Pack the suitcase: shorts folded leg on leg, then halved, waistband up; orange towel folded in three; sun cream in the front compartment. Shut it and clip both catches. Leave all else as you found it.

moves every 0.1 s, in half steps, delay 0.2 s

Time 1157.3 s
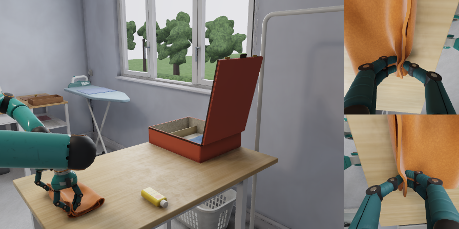C515 R402649484504600504576494565001t500495644i512514645m488514645e437572420 L367650522504600503425506434010t500511644i512484644m488484644e310569565

R508468506501500496500 L508470506503500500500
R508470506503500497500 L509470508503500497500
R508470506503500497500 L509470508503500497500
R511470509503500497500 L509470508503500497500i500518493
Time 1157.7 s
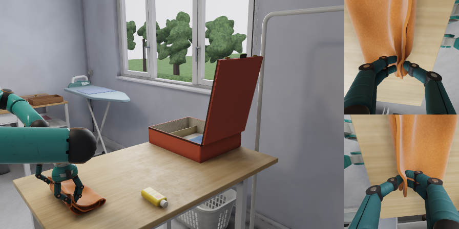C515 R404643485506600505575492565001t500495644i512514645m488514645e438568420 L369644523506600505425508435010t500511643i512484645m488484644e309565566

R512472510503502497500 L511470509503500497500
R514472512503500497500 L512472513503498497500
R514474512503500497500 L512474513503498497500
R513480509 L512478510t500477487
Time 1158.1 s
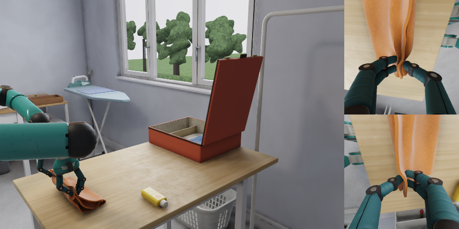C515 R406636487509599508575488565001t500495644i512514645m488514645e438564420 L371637525508599508425511435010t500511643i512484645m488484645e309561566

R510486506501500498500 L509484508501500498500
R506490505 L506490505
R503494503 L503496503m500518493
hold
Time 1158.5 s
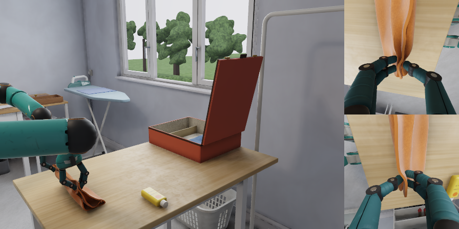C515 R409632489510599509575487565001t500495644i512514645m488514645e438562420 L373633527510599509425513435010t500511643i512484645m488484645e309559566

hold
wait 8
R505490504501500498500 L502490504501500498500
R509476508504500495500 L509476508504500495500
R515462513506500492500 L514460512505500494500
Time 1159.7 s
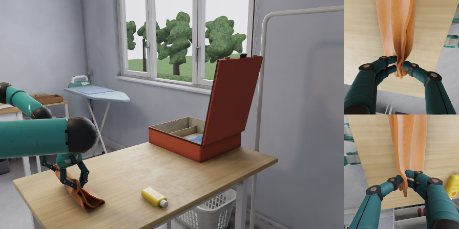C515 R409632489510599509575487565001t500495644i512514645m488514645e438561420 L374633527510599509425513435010t500511643i512484645m488484645e309558566

R515454516506500492500 L517452514506500492500
R517448517506500492500 L518448516508500491500
R518448516506500490500 L518448516508500491500
R517448514506500490500 L518446513508500491500
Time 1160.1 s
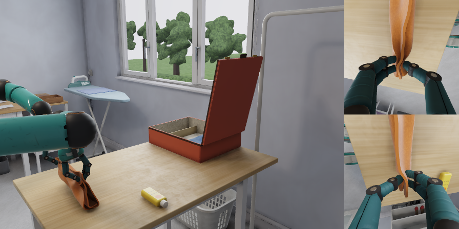C515 R412622493516598514574479564001t500496644i512514646m488514645e438556420 L377622531516598514426521436009t500510643i512484645m488484645e308553566

R515448513508500491500m500482492 L518446513508500491500
R515446513508500491500 L515446513508500491500
R514446514508500491500 L514444512508500491500e495466496
R514448512508500491500 L512446510508500491500e497466495
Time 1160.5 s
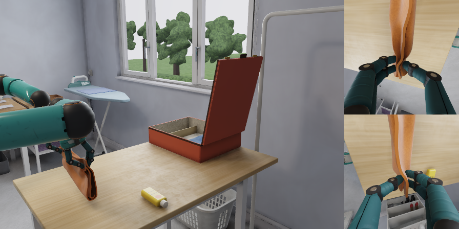C515 R416612496522596519573471562001t500496644i512515646m488514645e438549419 L381612533522596519428529437009t500510643i512484645m488483645e307547566

R512446510508500491500 L512446510508500491500
R512444510508500491500 L512444510508500491500
R512444510508500491500 L512444510508500491500
R511444509509500489500 L511444509509500492500
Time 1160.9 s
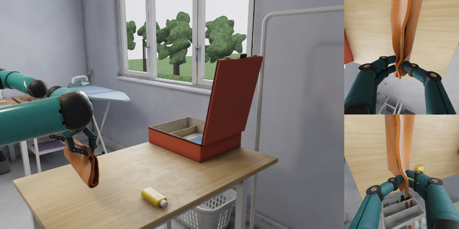C515 R419599498528593524570463561001t500496644i512515646m488514645e437543418 L384600536528593524430537439009t500510643i512483645m488483645e306540565

R511446509509500489500e494468495 L509444508508500491500
R509450508508500491500 L508450506508500491500
R506458505505500494500 L506458505506500492500
R505468504504500495500 L506466505505500494500
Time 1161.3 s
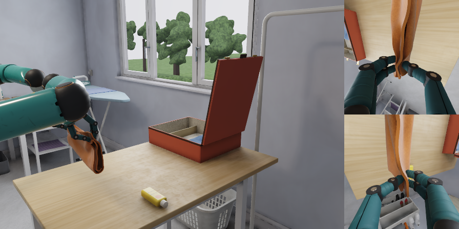C515 R421586501536588531567453558001t500496644i512515646m488515646e436537417 L387586538535589530433547442009t500509643i512483645m488483645e305535564

R505476504504500495500 L505476504504500495500
R502488501 L502488501
hold
R500500500
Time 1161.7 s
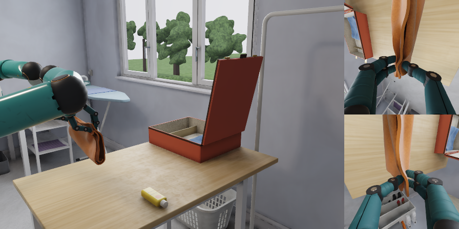C515 R422580501538586533565450556001t500496644i512515646m488515646e435535417 L388581539538586533434550444009t500509643i512483646m488483645e304533563

hold
hold
hold
hold
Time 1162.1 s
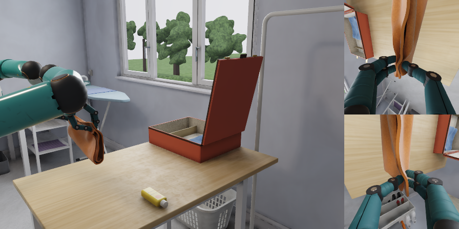C515 R422580501538586533565450556001t500496644i512515646m488515646e435535417 L388581539538586533434550444009t500509643i512483646m488483645e304533563

hold
hold
E500493
E500470
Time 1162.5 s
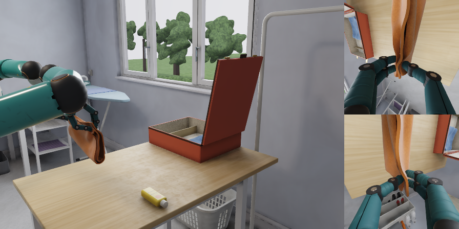C515 R422580501538586533565450556001t500496644i512515646m488515646e435535417 L388581539538586533434550444009t500509643i512483646m488483645e304533563

E500440
E500417
E500414
E500433
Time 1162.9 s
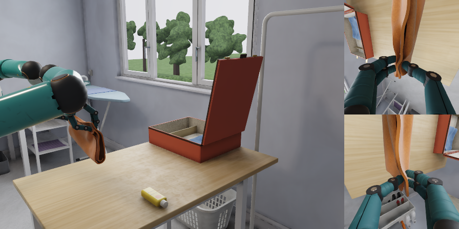C515 R422580501538586533565450556001t500496644i512515646m488515646e435535417 L388581539538586533434550444009t500509643i512483646m488483645e304533563

hold
hold
hold
hold
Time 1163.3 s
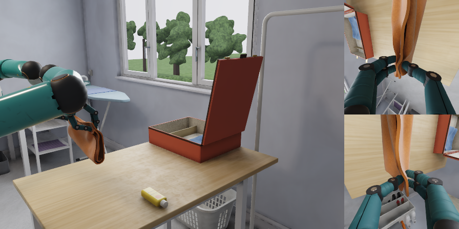C515 R422580501538586533565450556001t500496644i512515646m488515646e435535417 L388581539538587533434550444009t500509643i512483646m488483645e304533563

hold
hold
hold
hold
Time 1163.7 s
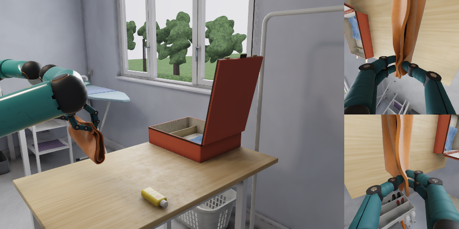C515 R422580501538586533565450556001t500496644i512515646m488515646e435535417 L388581539538587533434550444009t500509643i512483646m488483645e304533563

hold
B499503499
B497506497
B495509496
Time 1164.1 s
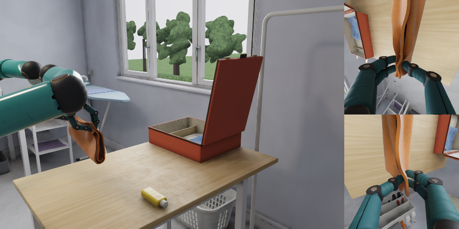C515 R422581501538586533566450556001t500496644i512515646m488515646e435535417 L388581539538587533434550444009t500509643i512483646m488483645e304533564

B494512495
B493515494
B492518493
B491520492
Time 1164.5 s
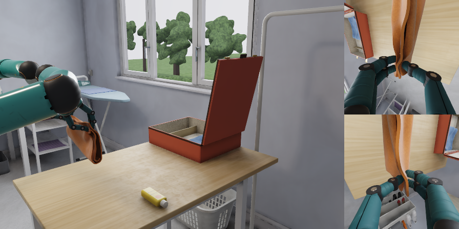C515 R418580502539586532566450555001t500496644i512515646m488515646e429535417 L384581540539586532433550445009t500509643i512483646m488483645e301533566

B490523491
B489525489
B488527488
B487530488
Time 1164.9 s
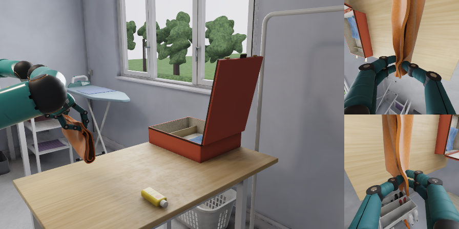C515 R408580504540586531568450553001t500496644i512515646m488515646e419535419 L376581543540586531432550447009t500509643i512483646m488483645e295533571

B486532487
B485533486
B484535486
B484536485
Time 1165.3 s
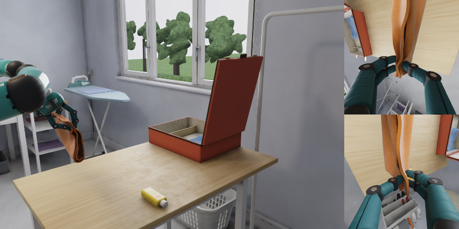C515 R397580507541586529570450550001t500496644i512515646m488515646e404535421 L366581548541586529430550450008t500509643i512483645m488483645e286533578

B484537485
B483538484
B483539484
B483539484
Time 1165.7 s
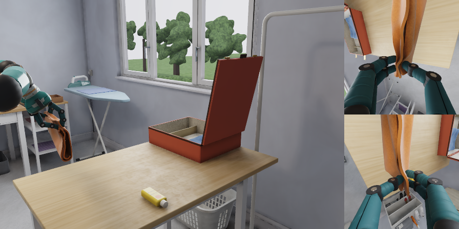C515 R385581510542586528572450547001t500496644i512515646m488515646e387535425 L356581552542586528428550453008t500509643i512483645m488484645e277533587

B482539484
B482539484
B483539484
Li500519492 B483538484
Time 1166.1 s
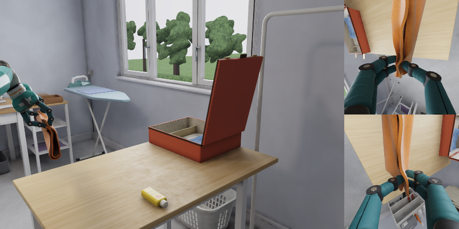C515 R370580516544586525575450543001t500496644i512515646m488515646e369535430 L343581559544586525425550457008t500509643i512483645m488484645e267533597

B484537484
B484537485
B484535486
B485534486
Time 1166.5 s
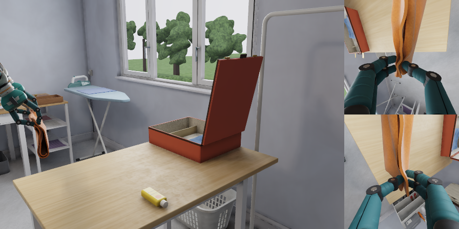C515 R359580520545586523577450540001t500496644i512515646m488515646e352535435 L334581565545586523423550460008t500509643i512483645m488484645e258533608

B486532487
B487530488
Lm500518493 B487527488
B488525489
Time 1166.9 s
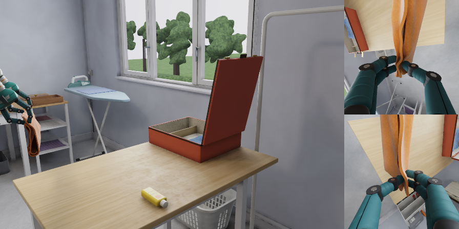C515 R347580526546586521578450537001t500496644i512515646m488515646e338535440 L324581572546586521422550464008t500509643i512483645m488484645e251533617

B490523490
B491521492
Li500519492 B492518493
B493515494
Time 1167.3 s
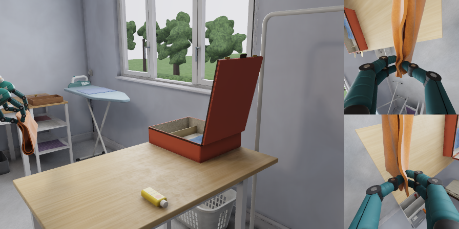C515 R340580529546586520579450535001t500496644i512515646m488515646e328535444 L318581575546586520421550466008t500509643i512483645m488484645e246533623

B494513494
B495510496
B497506497
B499503499
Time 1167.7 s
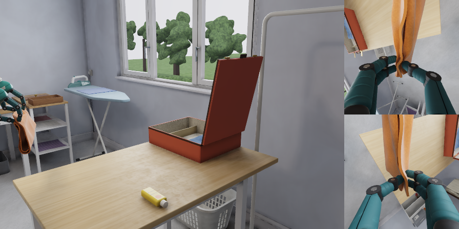C515 R336580531547586519580450533001t500496643i512515646m488515646e322535447 L315581578547586519420550467008t500509643i512484645m488484645e244533627

hold
B501502498
B502505496
B503509494
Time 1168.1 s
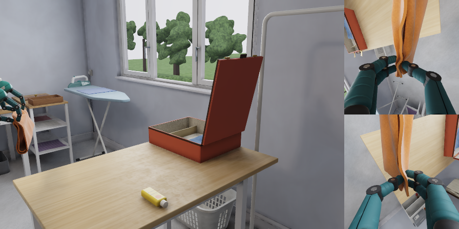C515 R336581531547586519580450533001t500496643i512515646m488515646e321535447 L315581578547586519420550467008t500509643i512484645m488484645e244533628

B503512492
B504514489
B506516487
B507519486
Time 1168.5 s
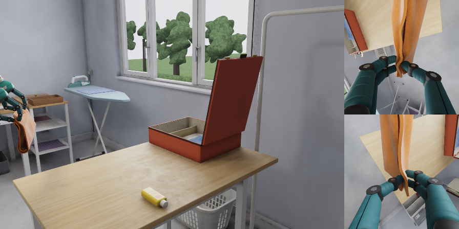C515 R336580534547586518581450531001t500496643i512515646m488515646e319535450 L316581581547586518419550470008t500509643i512484645m488484645e246533632

B507521484
B508523482
Lt500478488 B509525481
B510527480
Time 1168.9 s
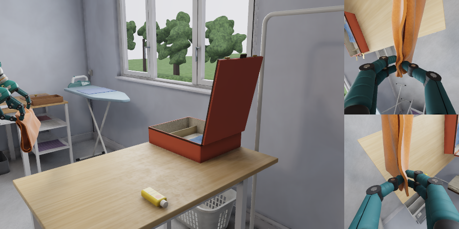C515 R337580537548586516582450527001t500496643i512515646m488515646e316535454 L319581585548586516418550473008t500509643i512484645m488485645e252533640

B510530478
Li500519492 B511531476
B512533475
B512534474
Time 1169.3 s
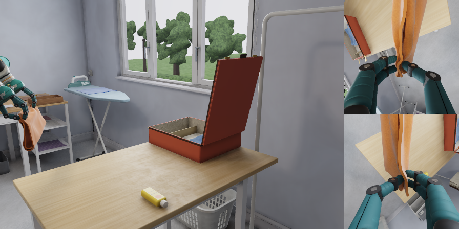C515 R338580543549586512584450521001t500496643i512515646m488515646e312535461 L324581593549586512416550480007t500509643i512484645m488485645e260533651

B513535473
B513537472
Lm500518492 B513538472
Li500519492 B514538471
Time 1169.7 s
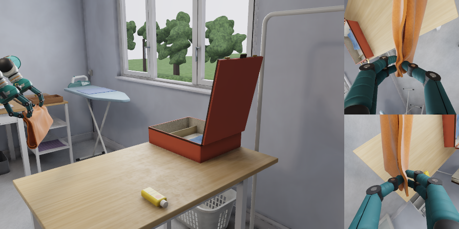C515 R340580548550586509585450514001t500496643i512515646m488515646e307535470 L330581599550586508415550486007t500509643i512484645m488485645e272533663

B514538471
Lm500518493 B514538470
B514539470
B514539470
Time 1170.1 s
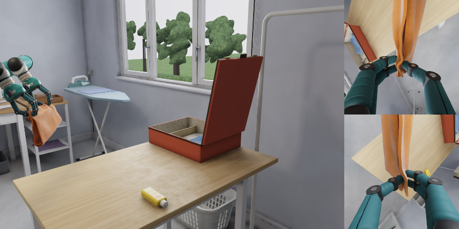C515 R343580555550586504586450507001t500496643i512515646m488515646e303535479 L337581606550586504414550494007t500509643i512484645m488485645e285533675

Lt500478487i500519492 B514539471
B514538471
B514537472
B513536472
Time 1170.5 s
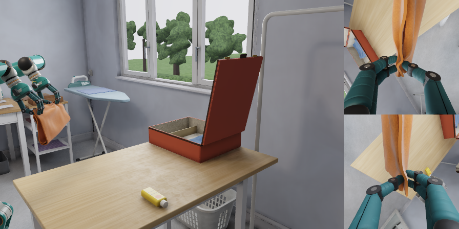C515 R346580561550586499586450499001t500497643i512515646m488514646e300535490 L346581613550586499414550501007t500509643i512485645m488486645e300533686

B513536473
B513535474
B512533475
B511531476
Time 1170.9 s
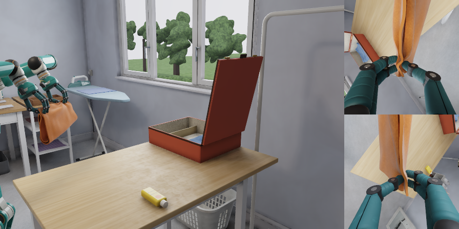C515 R351580568550586495586450491001t500497643i512515646m488514646e298535499 L355581619550586495414550509006t500509643i512485645m488486645e314533695

B510529477
B510527479
B509526481
B508524483
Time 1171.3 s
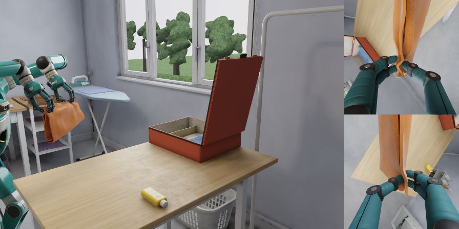C515 R353580571550586492585450486001t500497643i512514646m488514646e297535507 L361581622550586492415550515006t500509643i512485645m488486645e327533701

B507521484
B506518485
B506516487
B505514490
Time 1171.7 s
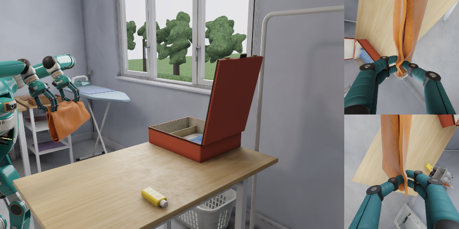C515 R356580574549586489584450481001t500497643i512514646m488514646e296535513 L366581625549586489416550519006t500509643i512485645m488486645e336533706

B504511492
B503508494
B502506496
hold
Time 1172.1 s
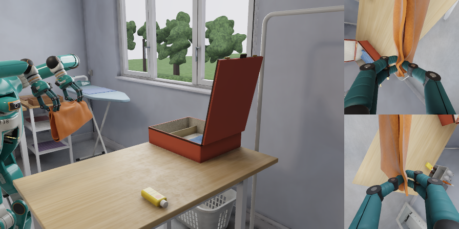C515 R358580576549586488584450479001t500497643i512514646m488514646e296535516 L369581626549586488416550521006t500509643i512485645m488486645e341533708

B501501499
B502502499
B505506498
B508509498
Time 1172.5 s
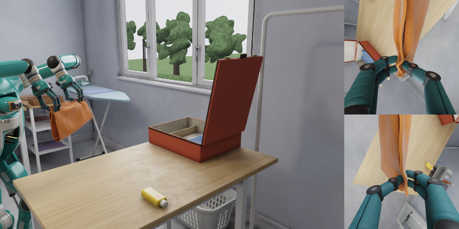C515 R358580576549586488584450479001t500497643i512514646m488514646e296535517 L369581626549586488416550522006t500509643i512485645m488486645e342533708

B511511497
B513513496
B516516496
B518519495
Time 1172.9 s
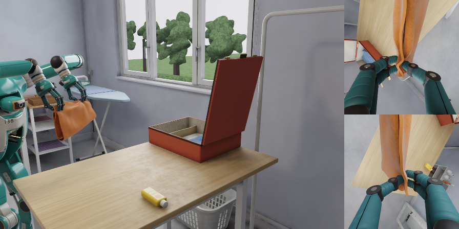C515 R364580579549586487583450478001t500497643i512514646m488514646e301535520 L376581628549586487417550522006t500509643i512485645m488486645e348533711

B520521494
B522523494
B525525494
B527527493
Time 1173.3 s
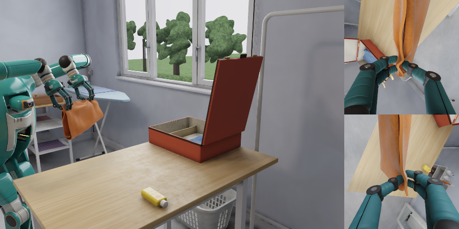C515 R375580584549586486583450476001t500497643i512514646m488514646e310535526 L387581633548586486417550524006t500509643i512485645m488486645e360533716

B529528492
B530530491
B532532491
B533534491
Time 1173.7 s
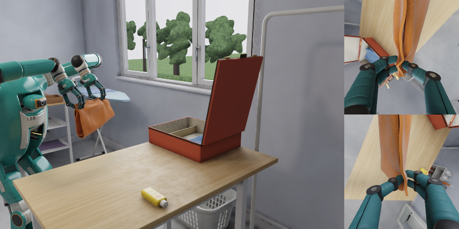C515 R389580589548586485582450474001t500497643i512514646m488514646e323535533 L403581639548586485418550526006t500509643i512485645m488486645e378533722

B534535490
B536536490
B537537490
B537538490
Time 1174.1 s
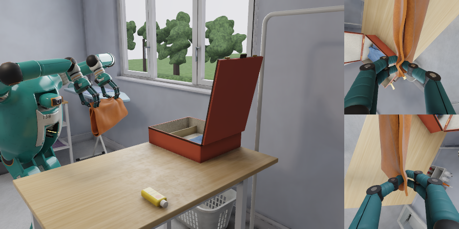C515 R407580597548586484582450472000t500497643i512514646m488514646e338535542 L422581645548586484418550528006t500509643i512485645m488486645e399533729

B538538489
B539539489
B539539490
B539539490
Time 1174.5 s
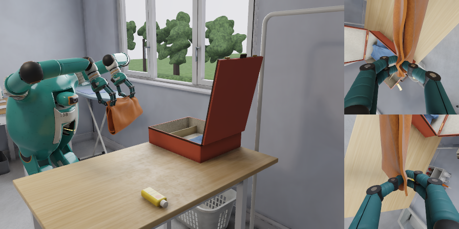C515 R424580603547586482581450469000t500497643i512514646m488514646e356535551 L441581651547586482419550531006t500509643i512485645m488486645e423533736

B538539489
B538538489
B538538489
B537537490
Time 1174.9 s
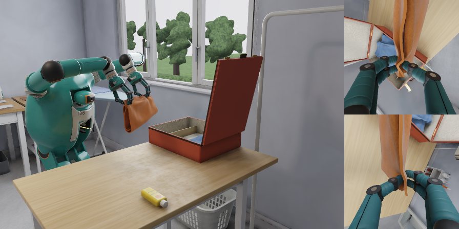C515 R444580609547586481580450467000t500497643i512514646m488514646e375535559 L462581657546586481420550533006t500509643i512485645m488487645e447533742

B536536490
B535535491
B534535491
B532533491
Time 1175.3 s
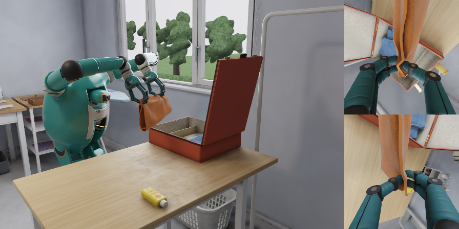C515 R463580614546586479579450464000t500497643i512514646m488514646e392535567 L483581662546586479421550536006t500509643i512485645m488487645e470533747

B530531491
B529529492
B528528492
B526526493
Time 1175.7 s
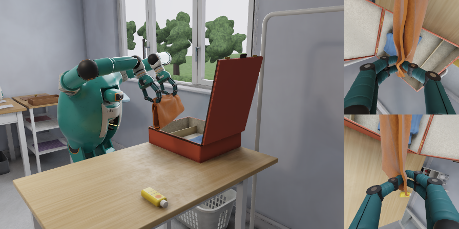C515 R480580619545586478578450462000t500497643i512514646m488514646e407535573 L501581665545586478422550538006t500509643i512485645m488487645e490533751

B523524494
Rm500481492 B521521494
B519519494
B516517495
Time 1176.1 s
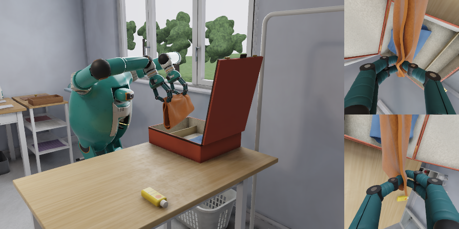C515 R492581622545586477577450461000t500497643i512514646m488514646e419535578 L514581668545586477423550539006t500509643i512485645m488487645e505533754

B514514497
B511511497
B509509497
B506507498
